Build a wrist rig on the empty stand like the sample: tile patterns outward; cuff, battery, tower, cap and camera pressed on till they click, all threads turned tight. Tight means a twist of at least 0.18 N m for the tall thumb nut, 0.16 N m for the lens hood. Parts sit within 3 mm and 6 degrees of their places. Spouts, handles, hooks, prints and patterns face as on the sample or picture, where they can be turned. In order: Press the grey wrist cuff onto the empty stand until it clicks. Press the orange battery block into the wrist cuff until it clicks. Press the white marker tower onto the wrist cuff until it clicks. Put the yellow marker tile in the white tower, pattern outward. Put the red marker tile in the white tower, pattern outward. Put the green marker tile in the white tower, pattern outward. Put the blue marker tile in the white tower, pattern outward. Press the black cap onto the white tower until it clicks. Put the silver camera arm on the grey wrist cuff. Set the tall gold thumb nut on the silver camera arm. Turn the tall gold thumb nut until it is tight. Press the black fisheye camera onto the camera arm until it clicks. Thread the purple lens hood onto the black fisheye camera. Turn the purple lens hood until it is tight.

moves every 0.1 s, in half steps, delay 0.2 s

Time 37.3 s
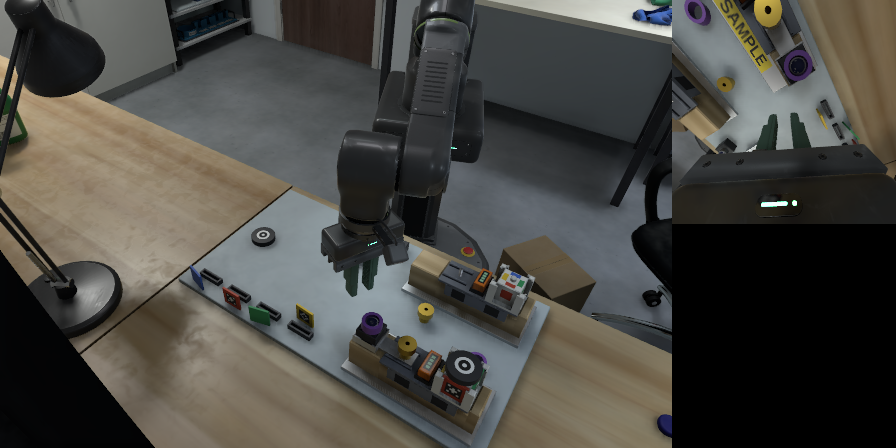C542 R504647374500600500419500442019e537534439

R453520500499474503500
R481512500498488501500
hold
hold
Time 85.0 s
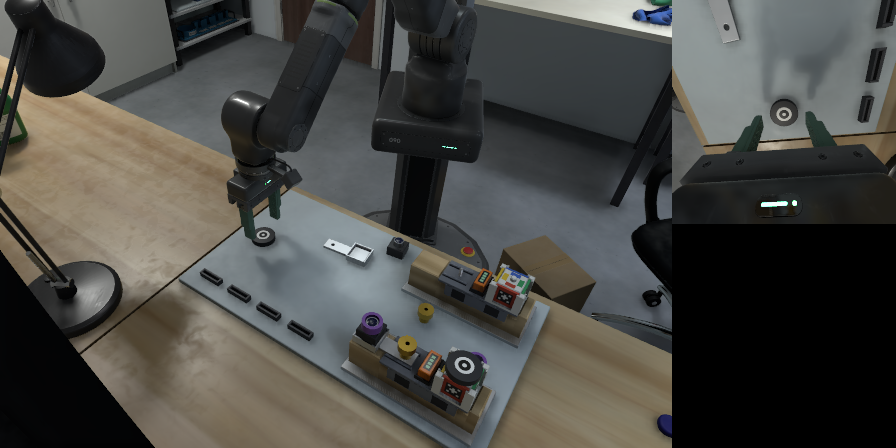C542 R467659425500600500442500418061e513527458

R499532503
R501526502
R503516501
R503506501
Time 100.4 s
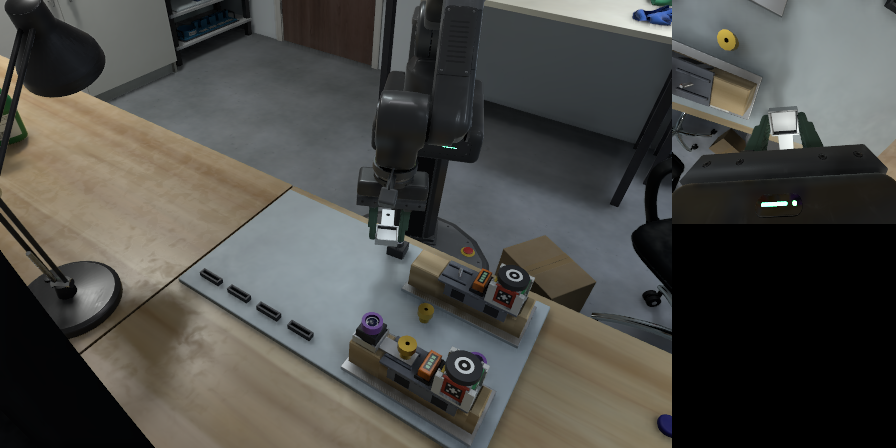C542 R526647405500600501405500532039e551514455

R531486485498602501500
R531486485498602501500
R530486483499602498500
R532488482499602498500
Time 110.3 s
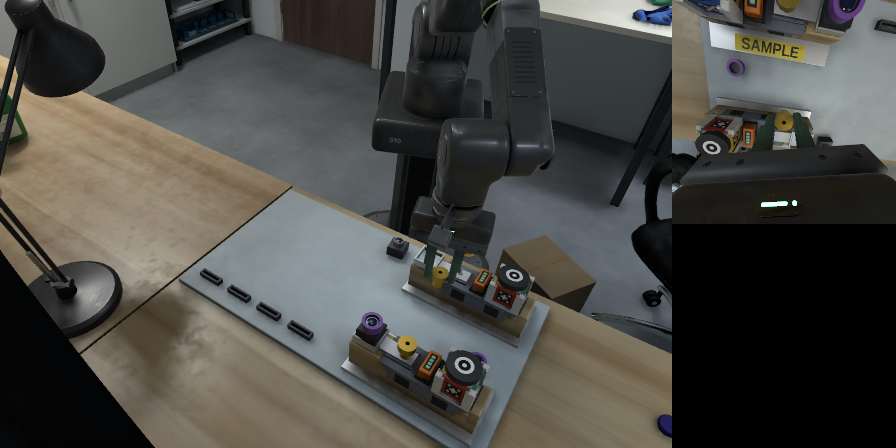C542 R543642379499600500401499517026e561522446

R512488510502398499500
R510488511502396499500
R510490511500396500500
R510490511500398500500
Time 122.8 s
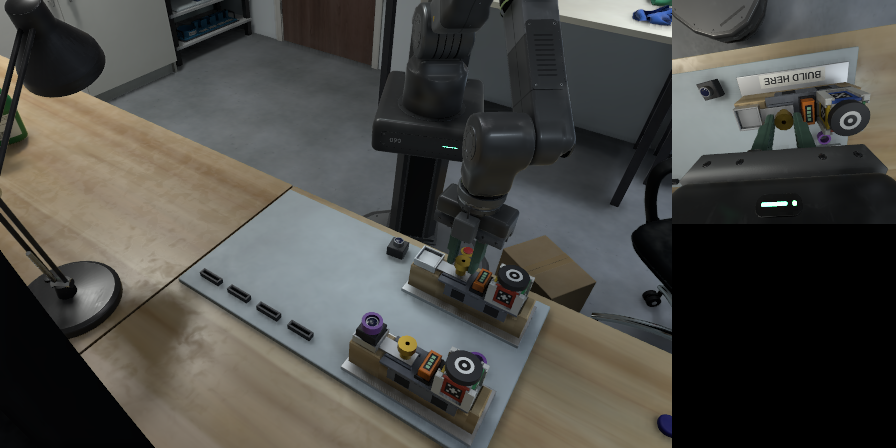C542 R554645387500600500565500424027e566519449

R501502502500614500500
R501502502500614500500
R501502502500614500500
R501502502500614500500
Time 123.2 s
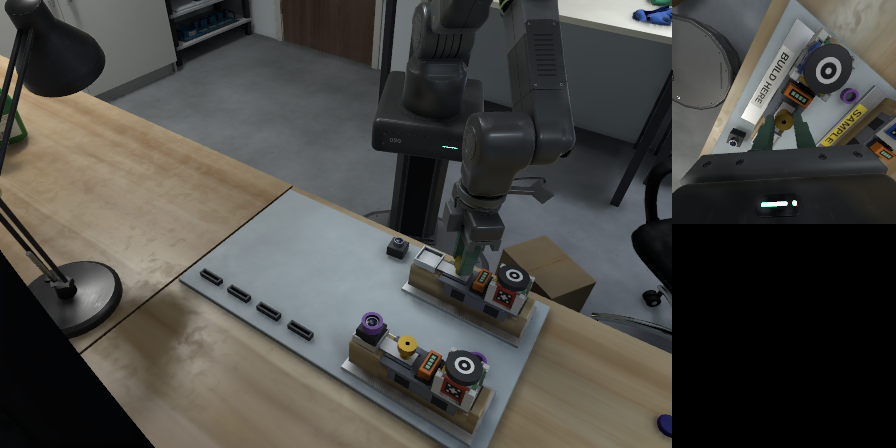C542 R554645387500600500485500401027e566519449

R501502502500614500500
R501502502500614500500
R501502502500614500500
R501502502500614500500
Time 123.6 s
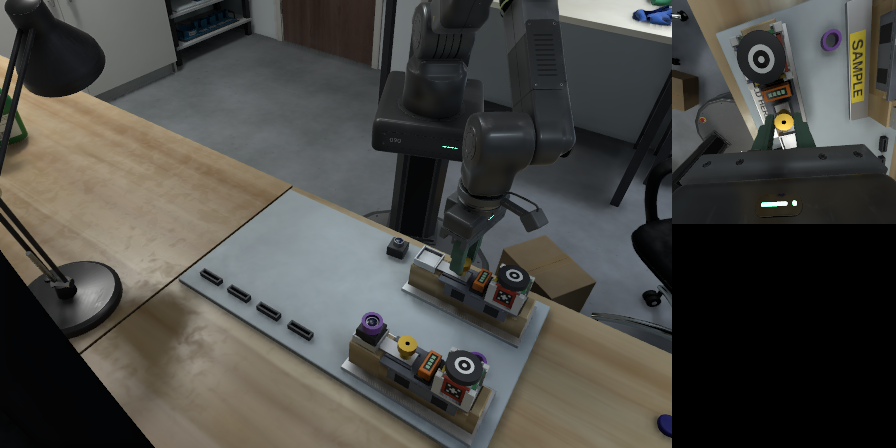C542 R554645387500600500416500446027e566519449

R501502502500614500500
R501502502500614500500
R501502502500614500500
R501502502500614500500
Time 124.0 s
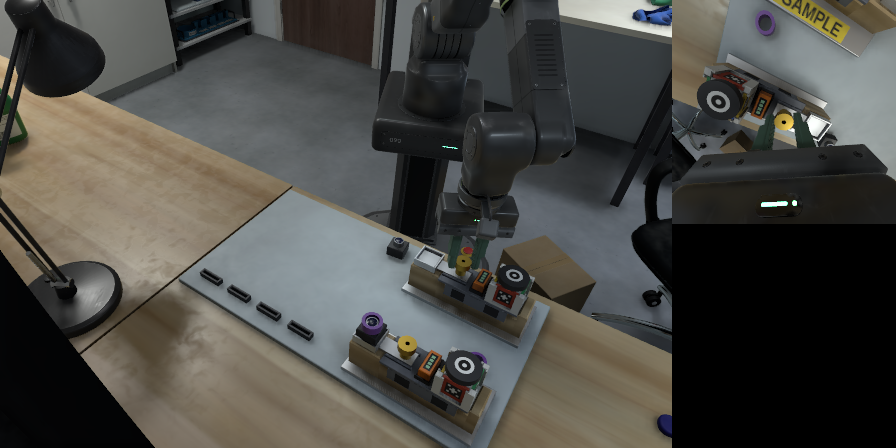C542 R554645387500600500404500528027e566519449

R501502502500614500500
R500502500500614500500
R500502500500614500500
R500502500500614500500
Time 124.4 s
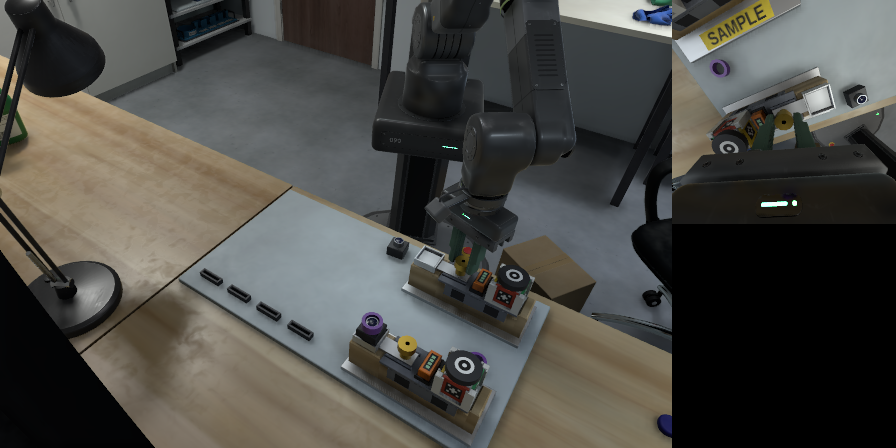C542 R554645387500600500457500590027e566519449

R500502500500614500500
R500502500498614501500
R500502500499614503500
R500502500500614500500
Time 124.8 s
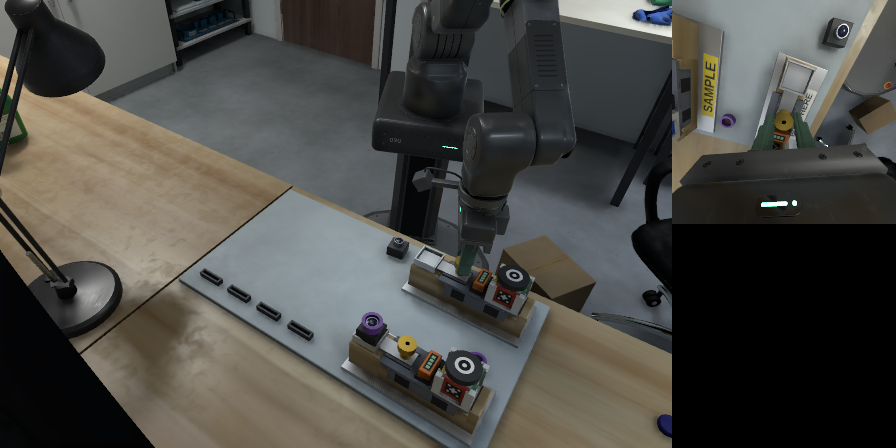C542 R554645387500600500540500592027e566519449

R500502500500610500500
R498502501500590500500
R499502503498564501500
R501502502498534501500
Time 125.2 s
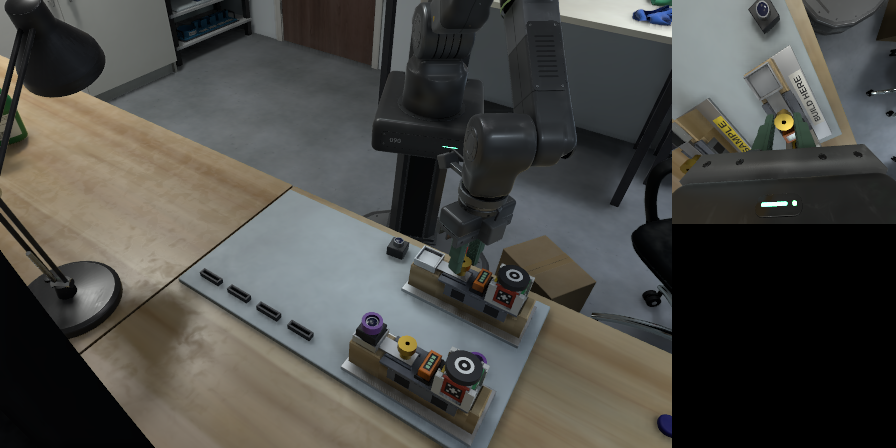C542 R554646387500600501593500537027e566519449

R501502502500512500500
hold
hold
R501502502500498500509
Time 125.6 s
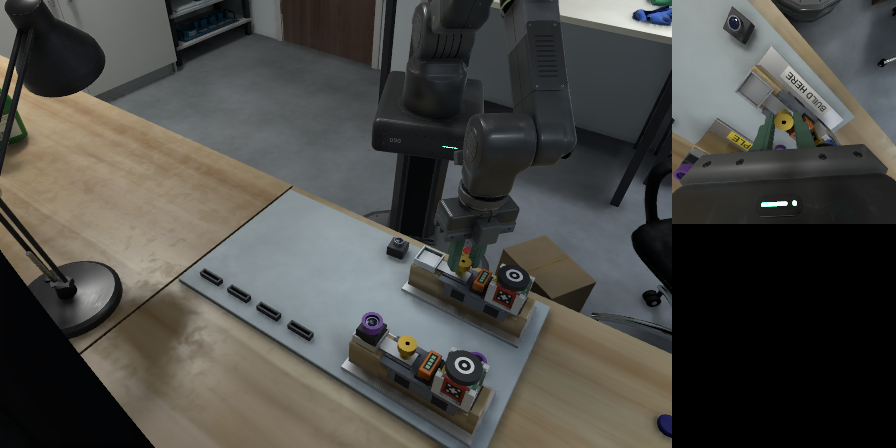C542 R554646387500600500598500522027e567519449

hold
hold
hold
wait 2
R499498503500488500500
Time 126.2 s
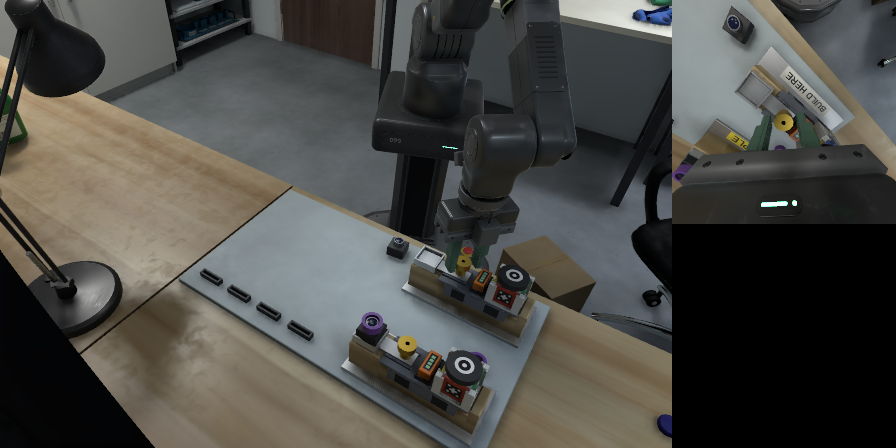C542 R554646387500600500597500522036e567520449

R498498501500464500500
R498496501500436500500
R501496502499408498500
R501498504499392498500
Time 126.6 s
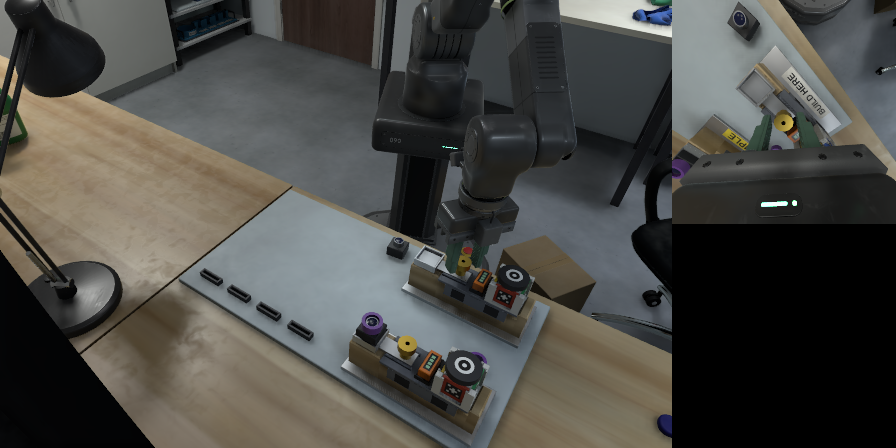C542 R554646387500600501592500540036e567519449

R499498503500388500500
R499498503500386500500
R501498502500386500500
R501498502500386500500
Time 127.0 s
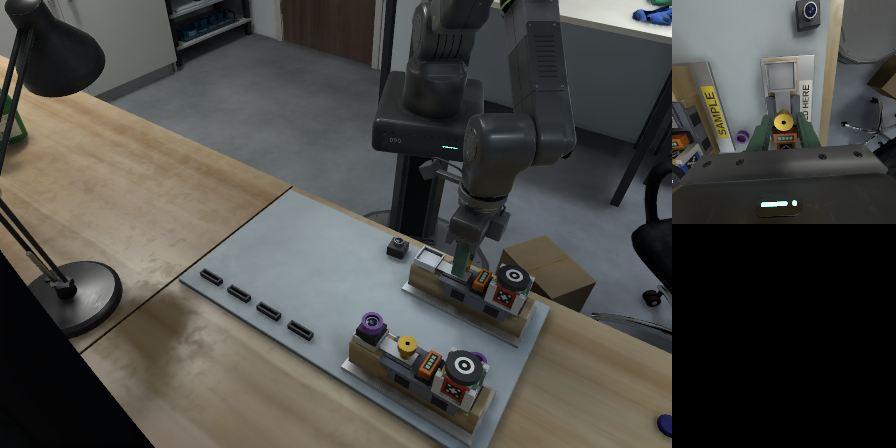C542 R554646387500600500536500593036e567519449

R499498503500386500500
R499500503500386500500
R499500503500386500500
R499500503500386500500
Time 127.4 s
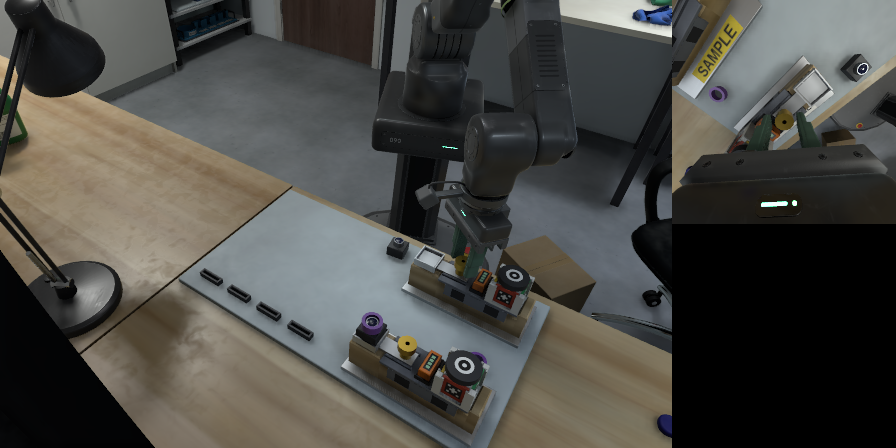C542 R554646387500600500454500589036e567519449

R499498503500386500500
R499498503500386500500
R499498503500386500500
R499498503500386500500
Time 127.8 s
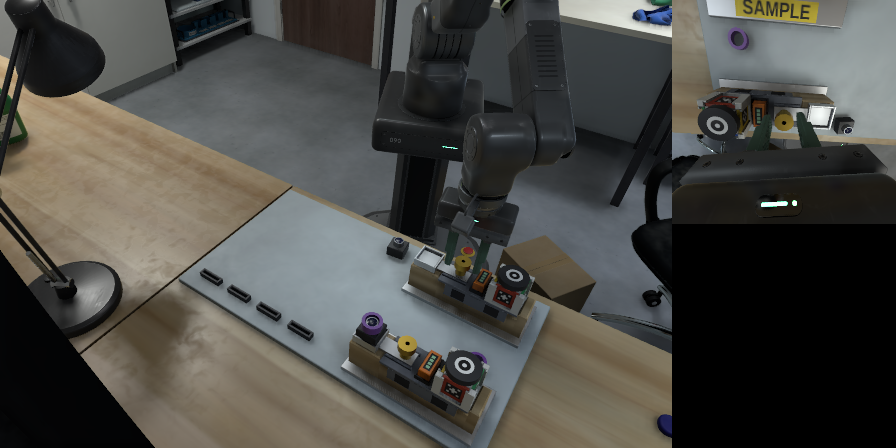C542 R554646387500600500403500523036e567519449

R498498501500386500500
R498498501500386500500
R500500500500386500500
R501500502500386500500
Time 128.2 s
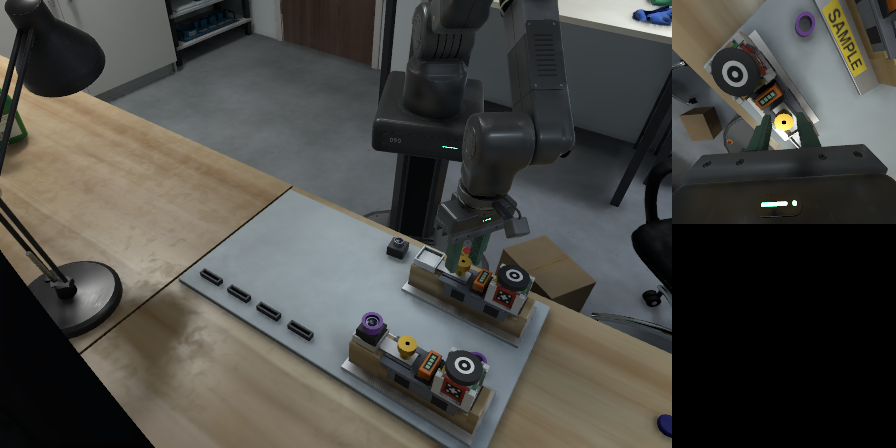C542 R554646387500600500418500442036e566519449

R501498502500386500500
R499498503500388500500
R498498501500388500500
R500498500500386500500
